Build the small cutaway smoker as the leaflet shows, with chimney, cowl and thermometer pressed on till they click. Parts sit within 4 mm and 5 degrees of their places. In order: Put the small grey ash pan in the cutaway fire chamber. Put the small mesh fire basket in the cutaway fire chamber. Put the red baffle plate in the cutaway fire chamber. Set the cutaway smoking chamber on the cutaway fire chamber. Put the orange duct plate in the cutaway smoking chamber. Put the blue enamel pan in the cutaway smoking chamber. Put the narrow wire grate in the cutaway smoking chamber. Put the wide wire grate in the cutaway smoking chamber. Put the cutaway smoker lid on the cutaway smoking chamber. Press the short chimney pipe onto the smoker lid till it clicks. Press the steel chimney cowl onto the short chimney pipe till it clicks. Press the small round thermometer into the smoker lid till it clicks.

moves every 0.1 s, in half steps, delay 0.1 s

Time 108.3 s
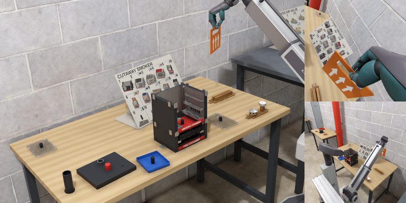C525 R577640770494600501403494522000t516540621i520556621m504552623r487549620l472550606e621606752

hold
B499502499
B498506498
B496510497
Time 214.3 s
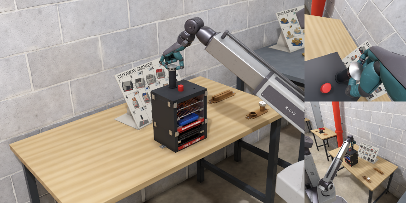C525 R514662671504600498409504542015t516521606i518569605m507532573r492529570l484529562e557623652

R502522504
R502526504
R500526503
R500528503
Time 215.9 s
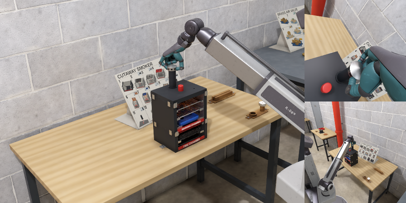C525 R514663671504600498409504542015t516522605i518570604m507533575r492530571l483531563e557624652

hold
Rm500500497r500500496l501500497
R500502503
R500498503r500500496
R501496501
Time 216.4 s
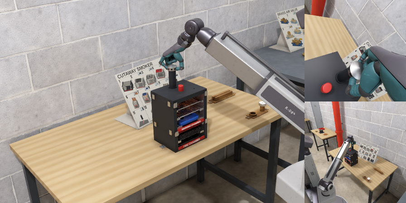C525 R514662671504600498409504542015t516522605i518570604m507533570r492529566l483531558e557624652

Rt500509497i501491497r500500497l500500499
Ri502490497
Rt501510497i502489496
hold
Rt500506498i500494498
Rt500501500i500499500r500500501
Rt500499500i500501500r500500501
Rr499500500
Rt500499500i500501500r500500499
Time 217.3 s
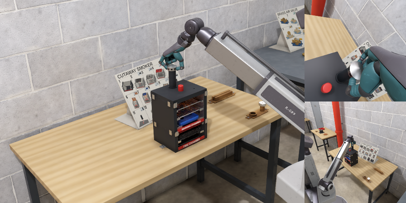C525 R514662671504600498409504542018t516520606i517573605m507533570r492529564l483531556e557623652

Rt500499500
Rt499496501i500504499
Rt498491503i498509503m500501507r500500504l500500506
Rt499494502i498508504m500501511r499501509l500500505
Rt500498500m499502511l500501509
R502490504m499502508l500501504
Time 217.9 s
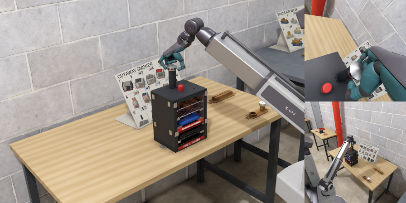C525 R514662671504600498409504542029t514513609i516580608m507533576r492529569l482531560e557623652

R502474504m500501504r500502505l500502505
R503450506m500502505r500501503l500501504
R509424511r500501503l500501502
R524424527499502499500r500501502l500500502
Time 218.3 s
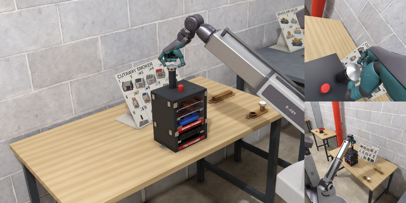C525 R514657671504600498409504542030t515513608i515582609m506535584r492531576l482532567e557618652

R551450554499504499500l500500503
R570478575l500500503
R582492583500504500500
R584500580499506499500
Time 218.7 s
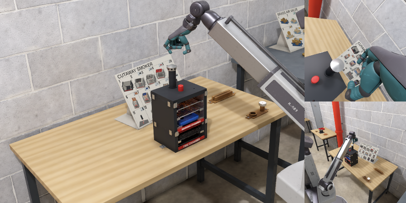C525 R523645680504600498410505543031t515513608i515582609m506536587r492532578l482532570e564608661

R587502577499506499500
R588500573500506497500
R592500568500506497500
R595504565500506497500
